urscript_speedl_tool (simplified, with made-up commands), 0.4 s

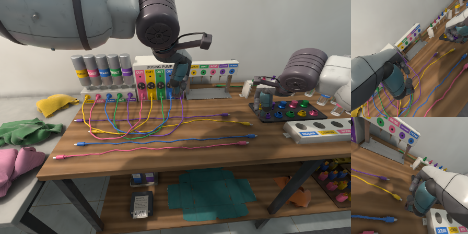R 327 382 512, 0 100 0, 22 0 98, 5, tips 24 40 133, 27 77 135, 9 54 92. L 16 260 461, 0 100 0, -26 0 -96, 5, tips 24 -40 133, 27 -76 135, 8 -54 93. Base. Head -5 38. Camera 1248, 0 62 79, 100 0 0

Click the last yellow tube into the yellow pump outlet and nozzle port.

right: speedl(in_tool([0.036, 0.000, 0.034, 0.02, -0.11, 0.07]), a=5)
right: rq_move(244)
right: set_thumb([0.000, 0.000, 0.000])
right: set_index([0.000, 0.000, 0.000])
right: set_middle([0.000, 0.000, 0.000])
left: speedl(in_tool([0.000, 0.000, 0.000, 0.00, 0.00, 0.00]), a=5)
left: rq_move(244)
left: set_thumb([0.000, 0.000, 0.000])
left: set_index([0.000, 0.000, 0.000])
left: set_middle([0.000, 0.000, 0.000])
set_base([0.000, 0.000, 0.000])
set_head([0.00, 0.00])
